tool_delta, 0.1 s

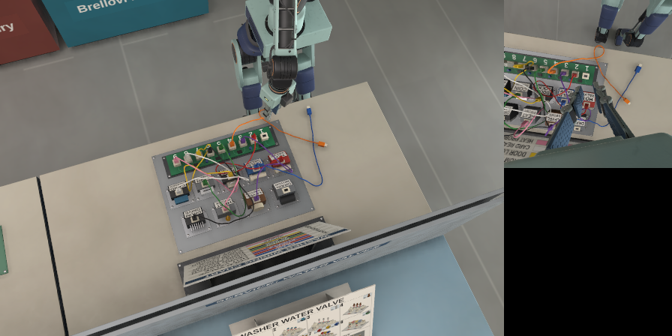R 111 1344 734, -5 100 4, 73 1 68, 24. Base. Camera 1550, 3 93 37, 100 -3 0

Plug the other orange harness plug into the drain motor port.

R471551506497471479500
